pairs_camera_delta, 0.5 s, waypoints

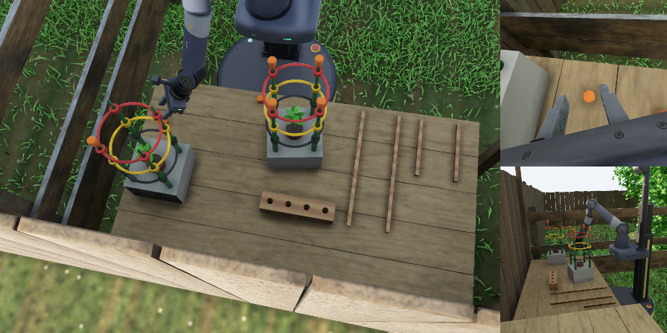R -299 -196 1511, -54 38 75, -21 -92 32, 44. Base. Camera 2087, -8 -33 -94

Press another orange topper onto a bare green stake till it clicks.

position x=-2 y=+10 z=+35 rotation rx=-0.9 ry=+0.5 rz=+0.1
